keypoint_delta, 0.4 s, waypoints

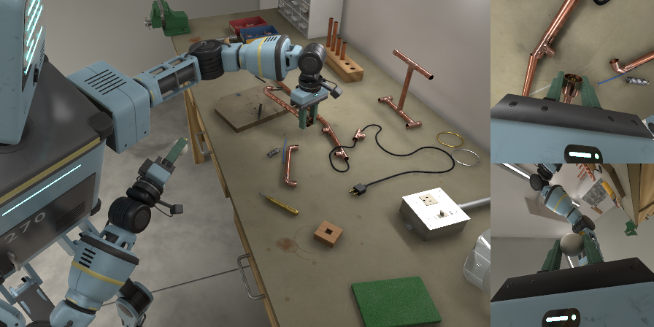R -181 589 751, 46 -24 86, -39 81 43, 39. L 173 682 979, 1 100 -2, -79 0 -61, 32. Camera 727, -2 65 76, 100 3 0

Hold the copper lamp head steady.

R504500500497505502502495497 L482449497502497509456500464
